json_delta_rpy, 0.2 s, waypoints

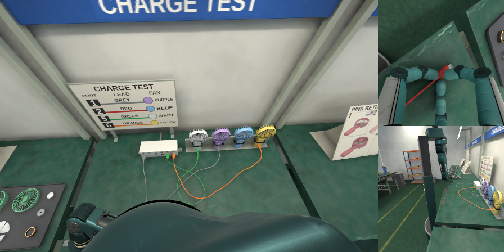R 301 333 5, 24 47 -85, 96 -1 27, 13, tips 0 -15 137, 13 7 137, -13 8 136. Base. Head -28 52. Camera 96 -37 764, 55 -29 -78, -47 -88 0

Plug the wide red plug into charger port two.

{"arm": {"position": {"x": -1.1, "y": -1.1, "z": -2.6}, "rotation": {"roll": 0.0, "pitch": 0.2, "yaw": 0.0}, "grip": 0.03, "thumb": {"thumb_x": 0.0, "thumb_y": 4.4, "thumb_z": 0.0}, "index": {"index_x": -4.9, "index_y": -2.9, "index_z": 0.0}, "middle": {"middle_x": 3.9, "middle_y": -2.0, "middle_z": 0.0}}, "head": {"pan": 0.1, "tilt": 0.0}}
